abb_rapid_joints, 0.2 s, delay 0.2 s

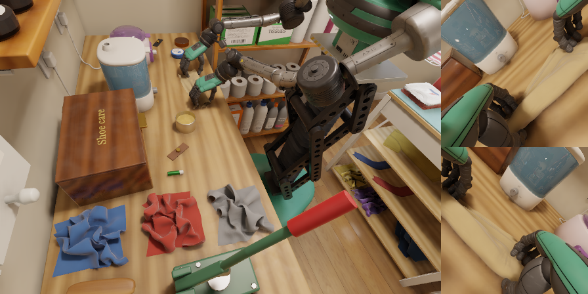R joints -2 30 -3 89 40 -48 -17, 458 -328 18, 3 0 -100, 97 25 3, 42, tips 15 19 124, 21 76 125, 4 77 125, -13 75 122, -28 77 109. L joints 47 -2 -90 65 9 -61 79, 445 -139 18, 3 -1 -100, -99 16 -4, 37, tips 15 -23 124, 21 -74 125, 4 -76 125, -13 -73 122, -27 -75 109. Torso joints 440. Base. Camera 596 574 614, -21 -59 -78, -97 22 10
T_ROB_R: MoveAbsJ [-2.1,30.1,-2.9,89.0,40.3,-48.1,-17.0], vmax, fine, tool0;
T_ROB_R: g_MoveTo 41.9;
T_ROB_R: Set_thumb [15.3,19.3,124.3];
T_ROB_R: Set_index [20.9,75.7,125.2];
T_ROB_R: Set_middle [4.1,76.5,125.4];
T_ROB_R: Set_ring [-12.5,74.6,121.7];
T_ROB_R: Set_little [-27.7,76.9,109.4];
T_ROB_L: MoveAbsJ [46.7,-1.7,-89.7,65.0,9.0,-61.3,79.1], vmax, fine, tool0;
T_ROB_L: g_MoveTo 37.3;
T_ROB_L: Set_thumb [15.3,-22.6,124.1];
T_ROB_L: Set_index [20.8,-73.7,125.1];
T_ROB_L: Set_middle [3.8,-75.9,125.1];
T_ROB_L: Set_ring [-12.8,-72.8,121.9];
T_ROB_L: Set_little [-27.3,-74.5,109.4];
Set_torso [440.3];
Set_base [0.0,0.0,0.0];

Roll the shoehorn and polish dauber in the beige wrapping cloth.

T_ROB_R: g_MoveTo 19.3;
T_ROB_R: Set_thumb [16.3,34.5,121.5];
T_ROB_R: Set_index [20.9,66.1,124.0];
T_ROB_R: Set_middle [4.1,69.3,124.2];
T_ROB_R: Set_ring [-12.5,67.3,121.7];
T_ROB_R: Set_little [-27.7,69.7,109.4];
T_ROB_L: g_MoveTo 23.1;
T_ROB_L: Set_thumb [15.6,-30.7,122.2];
T_ROB_L: Set_index [20.8,-67.4,124.5];
T_ROB_L: Set_middle [3.8,-71.2,124.6];
T_ROB_L: Set_ring [-12.8,-67.5,121.8];
T_ROB_L: Set_little [-27.3,-70.3,109.4];
